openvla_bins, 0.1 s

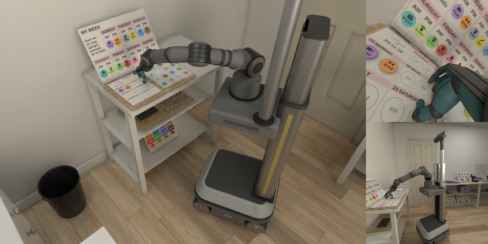R -220 -222 1481, 0 74 68, -48 -59 65, 26, tips 14 13 91, 13 65 92, 5 37 62. Base. Camera 877, -1 -73 -68

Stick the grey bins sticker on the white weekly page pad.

140 119 138 128 126 126 82 128 128 128 128 128 128 128 128 128 128 128 128
